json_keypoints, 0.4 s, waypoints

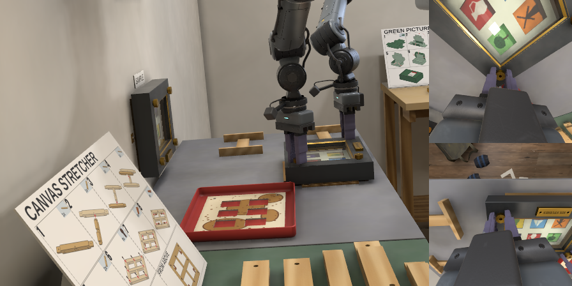R 253 -248 949, 0 0 -100, -18 98 0, 21. L 405 -26 947, 0 0 -100, -63 78 0, 21. Base. Camera 432 1523 1349, 11 -97 -22, -99 -9 -10
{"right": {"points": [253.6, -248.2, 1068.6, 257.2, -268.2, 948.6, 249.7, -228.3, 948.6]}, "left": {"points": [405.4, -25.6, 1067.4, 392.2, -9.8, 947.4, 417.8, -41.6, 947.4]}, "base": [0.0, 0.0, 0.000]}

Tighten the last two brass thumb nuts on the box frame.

{"right": {"points": [254.0, -249.3, 1068.6, 246.9, -256.8, 948.6, 260.8, -241.7, 948.6]}, "left": {"points": [405.5, -25.9, 1067.4, 407.4, -16.0, 947.4, 402.6, -35.4, 947.4]}}
